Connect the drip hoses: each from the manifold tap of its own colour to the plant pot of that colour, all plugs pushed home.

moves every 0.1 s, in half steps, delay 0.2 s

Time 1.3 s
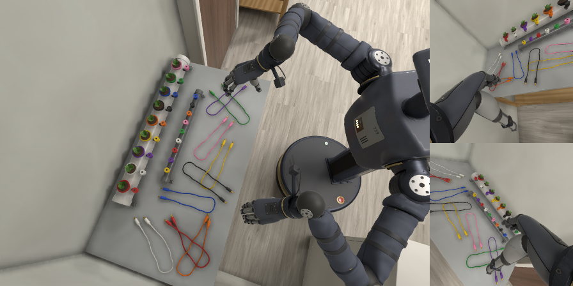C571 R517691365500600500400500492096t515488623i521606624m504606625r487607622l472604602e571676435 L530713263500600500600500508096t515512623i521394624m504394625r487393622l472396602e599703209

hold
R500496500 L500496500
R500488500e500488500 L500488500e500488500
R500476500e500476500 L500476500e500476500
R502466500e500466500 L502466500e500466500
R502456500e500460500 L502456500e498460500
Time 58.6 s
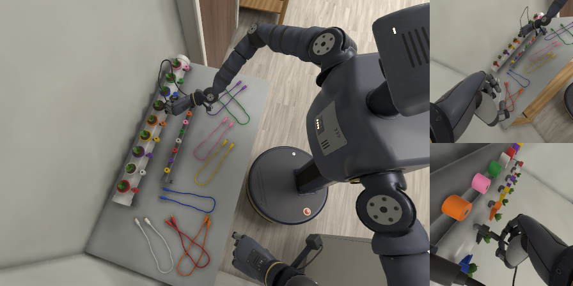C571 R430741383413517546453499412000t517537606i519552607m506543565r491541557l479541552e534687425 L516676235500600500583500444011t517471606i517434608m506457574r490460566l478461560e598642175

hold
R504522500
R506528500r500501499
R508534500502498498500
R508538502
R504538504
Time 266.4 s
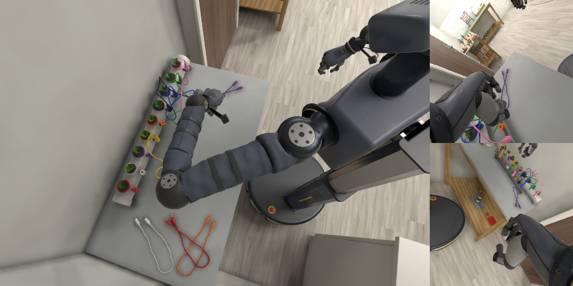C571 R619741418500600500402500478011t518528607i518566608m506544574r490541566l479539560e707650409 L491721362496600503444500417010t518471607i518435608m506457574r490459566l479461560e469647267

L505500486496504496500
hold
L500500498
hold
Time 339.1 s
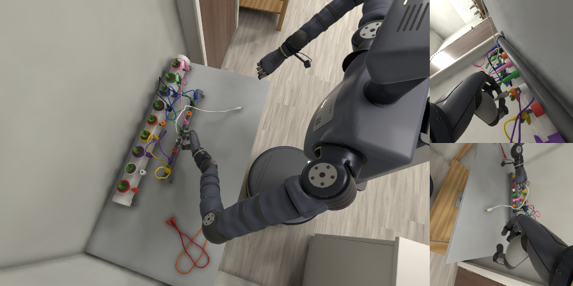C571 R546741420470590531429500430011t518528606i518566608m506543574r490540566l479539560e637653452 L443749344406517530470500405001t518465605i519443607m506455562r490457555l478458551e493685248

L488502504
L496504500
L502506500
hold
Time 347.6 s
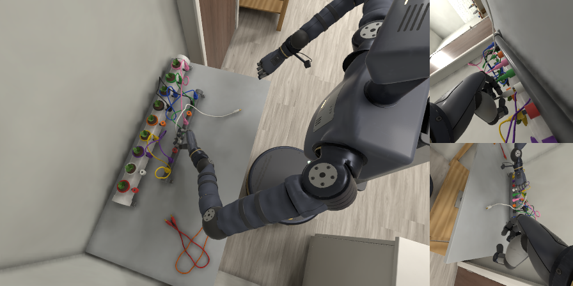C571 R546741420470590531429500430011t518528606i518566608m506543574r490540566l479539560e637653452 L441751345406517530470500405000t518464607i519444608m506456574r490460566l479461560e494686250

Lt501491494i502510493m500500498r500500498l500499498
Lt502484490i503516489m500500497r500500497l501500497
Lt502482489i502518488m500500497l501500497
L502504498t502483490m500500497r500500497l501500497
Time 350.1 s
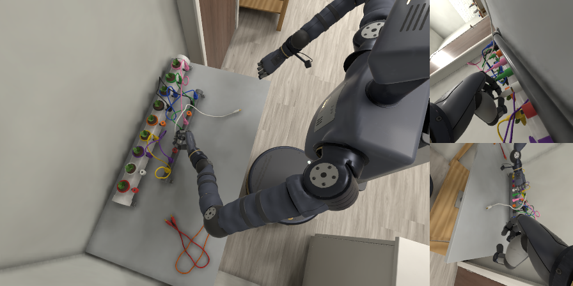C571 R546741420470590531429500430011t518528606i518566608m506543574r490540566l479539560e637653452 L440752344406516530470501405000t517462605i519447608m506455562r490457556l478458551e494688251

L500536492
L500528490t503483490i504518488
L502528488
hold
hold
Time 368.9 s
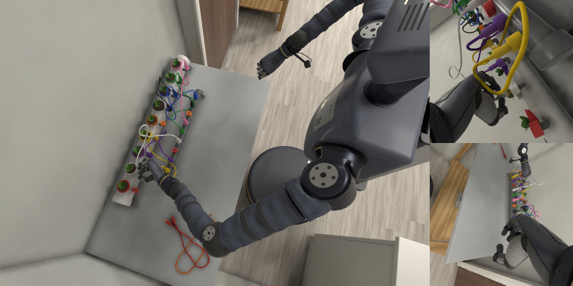C571 R546741420470590531429500430011t518528606i518566608m506543574r490540566l479539560e637653452 L405744303402517496504500400000t518464606i518443608m507455562r490457556l478458551e494679239

hold
L502508498
L502508498
hold
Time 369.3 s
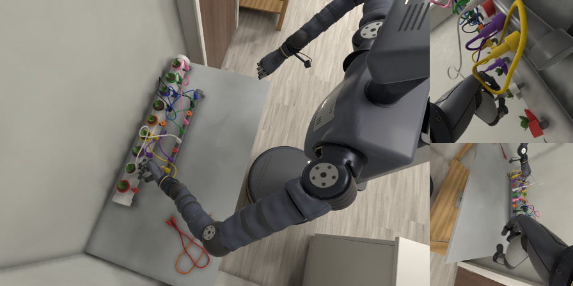C571 R546741420470590531429500430011t518528606i518566608m506543574r490540566l479539560e637653452 L405744303402517496504500400000t518464606i518443608m507455562r490457556l478458551e494680239

hold
L502510498
L502514498
L500516498
L498516498
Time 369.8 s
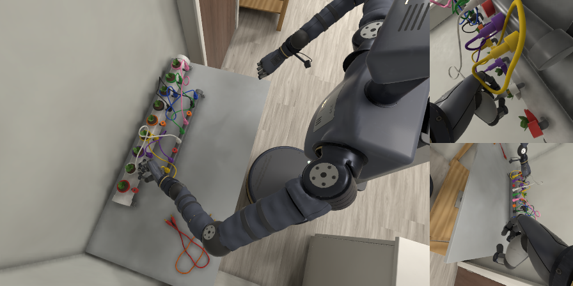C571 R546741420470590531429500430011t518528606i518566608m506543574r490540566l479539560e636653452 L405744303402517496504500400000t518464606i518443608m507455562r490457556l478458551e494680240

hold
L504512498
hold
L502512496
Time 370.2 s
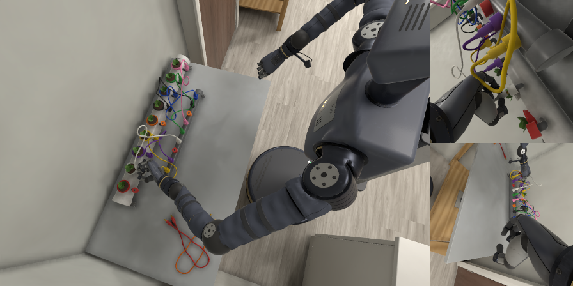C571 R546741420470590531429500430011t518528606i518566608m506543574r490540566l479539560e636653452 L404745303402517496504500400000t517464605i518443608m507455562r490457556l478458551e494681240

L502512496
hold
hold
L502508496t501491495i502510494
L502504496t501500500i500501500
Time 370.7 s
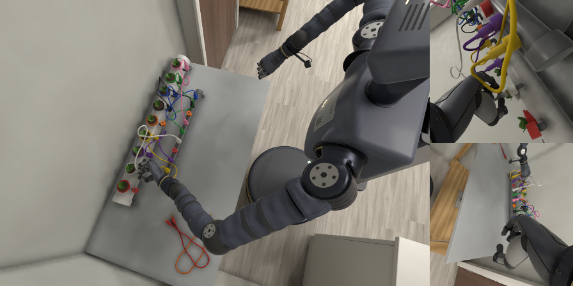C571 R546741420470590531429500430011t518528606i518566608m506543574r490540566l479539560e637653452 L404745303402517496504500400000t517464605i518443608m507455562r490457556l478458551e494681240

L502502496t500502500i500499500
L502498498t500503500i500498500
L504486502t500503501i500498499
L506474506
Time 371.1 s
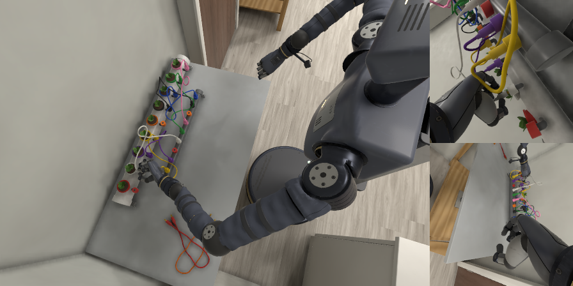C571 R546741420470590531429500430011t518528606i518566608m506543574r490540566l479539560e637653452 L405745303402518496504500400004t518467606i518440609m507455562r490457556l478458551e494680239

L504478506t500501500
Lt500499499i500498500m500501503r500501502l500501501
Lt500500499m500501507r500503503l501503503
L500500500t500496500i500505500m500501511r500502510l501502508
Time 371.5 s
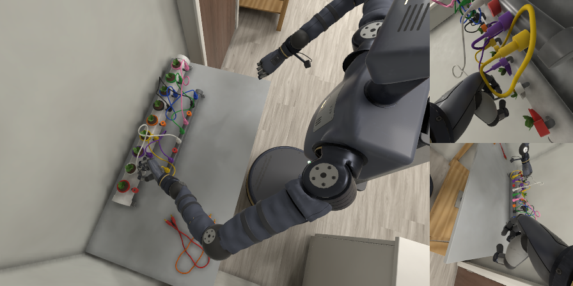C571 R546741420470590531429500430011t518528606i518566608m506543574r490540566l479539560e637653452 L406741304402517496504500400006t517468606i518438608m507456563r490458556l478459551e495678237

Lt500496501i500505500
Li501505500l500500505
Lt500498500i501505500
Lt500498500i501505500
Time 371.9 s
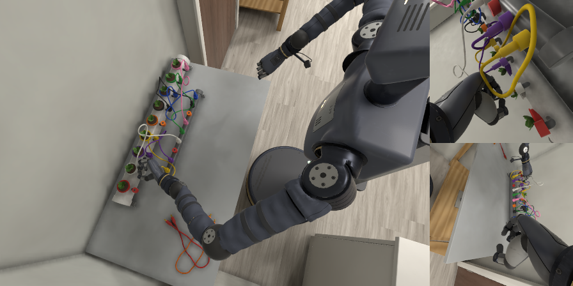C571 R546741420470590531429500430011t518528606i518566608m506543574r490540566l479539560e637653452 L406741304402517496504500400000t518465607i518442608m507457574r490460566l479461559e495678237

Li500503500
Lt500499499i500504498
Lt501491494i502511493m500500498r500500498l501500498
Lt502484489i504517488m500500497r500500497
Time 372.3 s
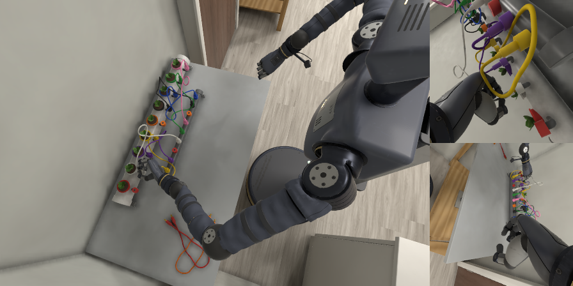C571 R546741420470590531429500430011t518528606i518566608m506543574r490540566l479539560e637653452 L406741304402517496504500400000t517464607i519445609m507457574r490460566l478461559e495678237

Lt503482488i504518487m500500497l501499497
Lm500500497r500500497
L500508498m500500497r500500497l501500498
L500516496t502482489m500500497l500500498
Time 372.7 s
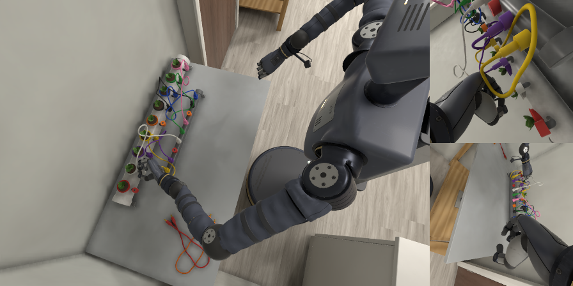C571 R546741420470590531429500430011t518528606i518566608m506543574r490540566l479539560e637653452 L406741304402517496504500400000t518463606i519447607m507457570r490460563l479460557e495678237

Lm500500497r500500497l500500498
L502516498
Li504518488m500500497r500499497l500499498
hold
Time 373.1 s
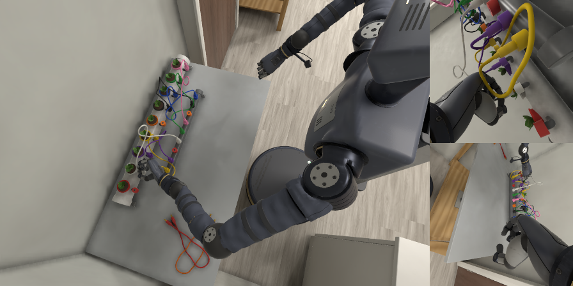C571 R546741420470590531429500430011t518528606i518566608m506543574r490540566l479539560e637653452 L405742304401516496504500400000t517462606i519447607m507457567r490460560l479460554e495679238

hold
Lt503481488i504518487m500499498r500499498l500499498
hold
L502516494
L502522492t504481488m500499499r499499499
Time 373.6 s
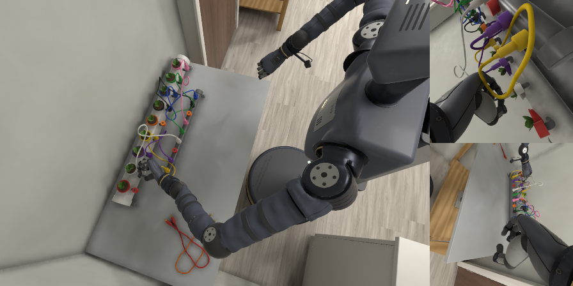C571 R546741420470590531429500430011t518528606i518566608m506543574r490540566l479539560e637653452 L405742304401516496504500400000t516462606i519447608m507456563r490458557l478459551e495679238

L502528490
L504532490
L504536490
L500536494498500496500
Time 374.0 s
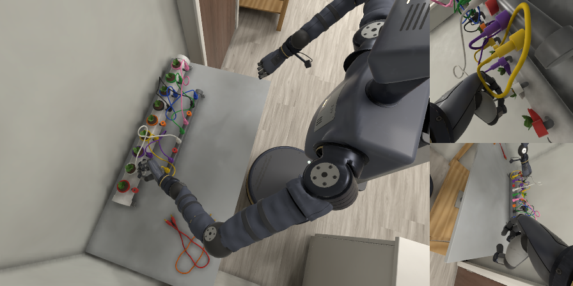C571 R546741420470590530429500430011t518528606i518566608m506543574r490540566l479539560e637653452 L405742303401516496504501400000t517462606i519447608m507455562r489458556l478458551e495680239

L498532494
L500532492
L502532492
hold
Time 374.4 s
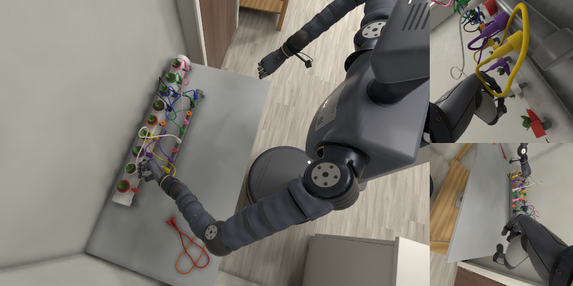C571 R547741420470590530429500430011t518528606i518566608m506543574r490540566l479539560e636653452 L405743303401516496505501400000t516462606i519447608m507455562r489458556l478458551e495680239

hold
L502516496
L502502500r500499500e498488492
L500500500t503487492i503512491m500501503r500500502l500501501
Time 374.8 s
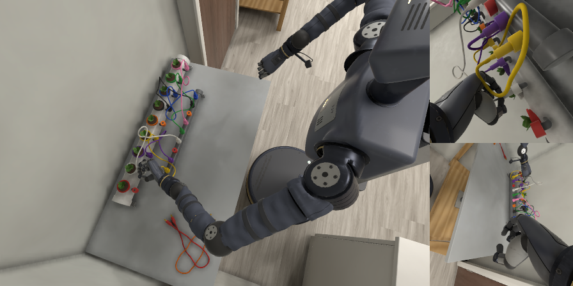C571 R546741420470590530429500430011t518528606i518566608m506543574r490540566l479539560e636653452 L405743303401517495505501400000t517462606i519447608m507455562r489458556l478458551e495680239

Lt501498498i500500497m500502507r501502506l500501503
Lt501506501i499492499l501503506
Lt501507502i499491500r500501507l501502507
Lt501507501i499492501m499500502l501501505
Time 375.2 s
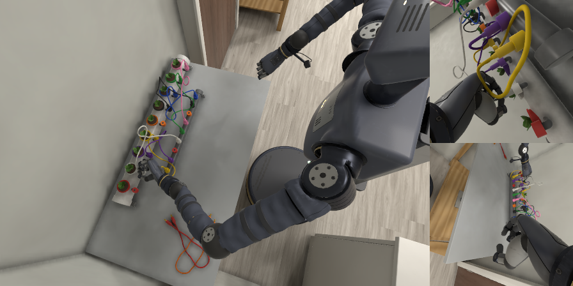C571 R546741420470590531429500430011t518528606i518566608m506543574r490540566l479539560e637653452 L405743303402517495505500400000t517463606i519444607m507457568r490459561l478460554e494679238

Lt500503500i500497501m499500502r500500504
Lt500500499m500500505
R502500498 L504496502i500501500m500501503l500500501
R505500484494500494500 L524490501m500500503
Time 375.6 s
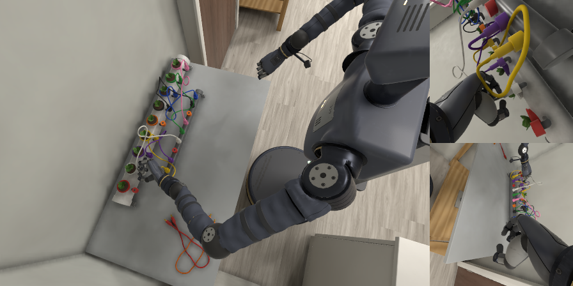C571 R546741420470590531429500430011t518528606i518566608m506543574r490540566l479539560e637653452 L405743303402517496505500400007t518469607i518437608m506457571r490460566l479461559e494679238

R509500468488500488500 L544480502500498500500m500499501
R514500451481500483500 L552468502500486500500
R520500439477500477500 L552460502502472500500t499504500i499496500
R520500435475500475500 L554464504502464498500t498512502i498487500
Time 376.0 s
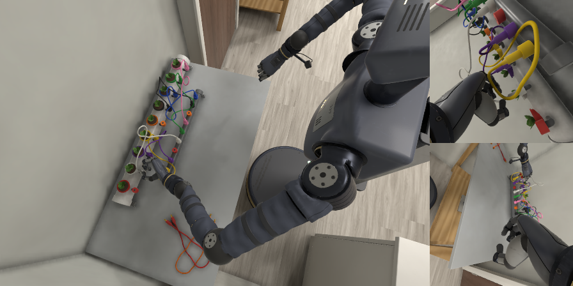C571 R548741413477595523429500430011t518528606i518566608m506543574r490540566l479539560e635654452 L413739304402517492509500400006t518468606i518438608m506457574r490460566l479461560e496677233

R520500435475500477500 L556472506500462496500t497518506i497480507e496500506
R516500445479500481500 L562482508500462494500t497518510i498484509e493508518
R512500456483500485500 L570492507502462492500t498512508i499489508e495520524
R509500470488500488500 L580502509504464490500e499530528
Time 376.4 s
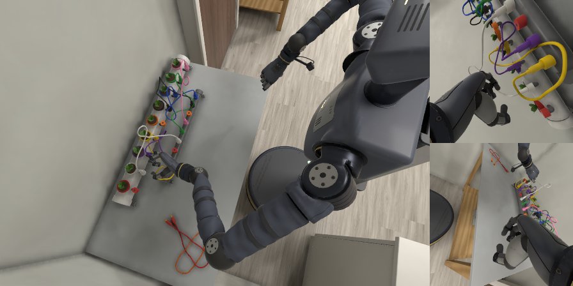C571 R552741400493600506429500430011t518528606i518566608m506543574r490540566l479539560e630656453 L425732304408520466535501406032t515485612i515419614m506456574r490460566l479461560e496677233

R505500482492500492500 L584504509506464490500e501534532
R504500490 L588506511510466488500t500501500e501536534
L592508511511468484500t501501500
L596512510515470479500
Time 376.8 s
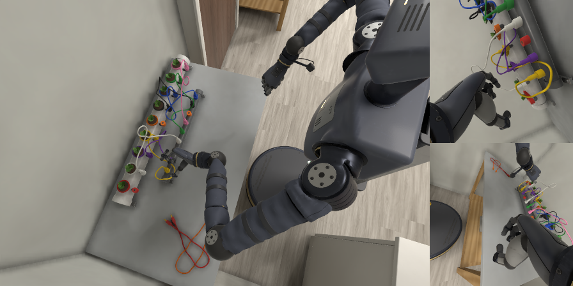C571 R554741395500600500429500430011t518528606i518566608m506543574r490540566l479539560e628657453 L444733305422530445557500418041t514491617i515415618m506456574r490460566l479461560e496683239

R500500500 L598512510519474479500
L598514510523480477500
L594514510523486477500e516526507
L578512509521492479500
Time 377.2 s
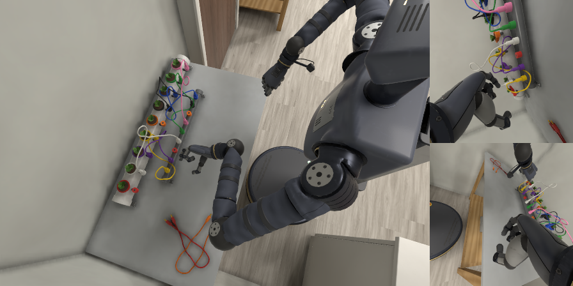C571 R554741395500600500429500430011t518528606i518566608m506543574r490540566l479539560e628657453 L465737307439549438571500430041t515492617i515415618m506456574r490460566l479461560e500691243

L560510508517496483500
L542508504512496490500
L528506503508498494500
L514504499
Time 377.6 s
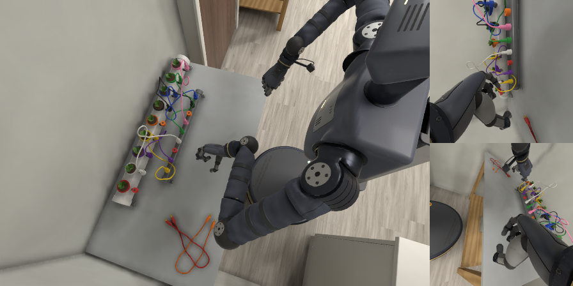C571 R554741395500600500429500430011t518528606i518566608m506543574r490540566l479539560e628657453 L480739308448564443574500433041t515492617i515415618m506456574r490460566l479461560e503695243

L506502500
L502500500
hold
hold
